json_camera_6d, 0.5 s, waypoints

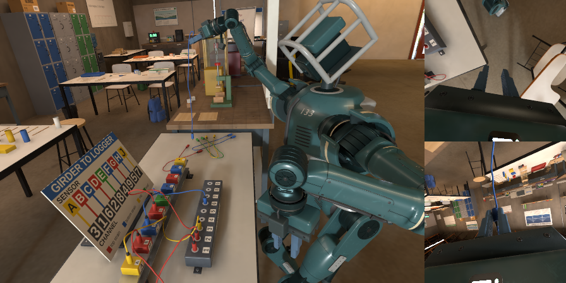R -88 -462 1186, -80 22 56, -44 41 -80, 13. L 159 224 553, 13 87 48, 74 24 -63, 29. Base. Camera 672, -6 -90 -42
{"right": {"position": [-0.088, -0.462, 1.186], "rotation": [0.404, 0.885, 0.232, -0.443, 0.411, -0.797], "gripper": 0.013}, "left": {"position": [0.159, 0.224, 0.553], "rotation": [0.659, -0.439, 0.611, 0.741, 0.242, -0.626], "gripper": 0.029}, "base": [0.000, 0.000, 0.000]}

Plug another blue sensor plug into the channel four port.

{"right": {"position": [-0.087, -0.462, 1.186], "rotation": [0.404, 0.885, 0.233, -0.443, 0.411, -0.797], "gripper": 0.000}, "left": {"position": [0.159, 0.224, 0.553], "rotation": [0.659, -0.439, 0.611, 0.741, 0.242, -0.626], "gripper": 0.029}, "base": [0.000, 0.000, 0.000]}
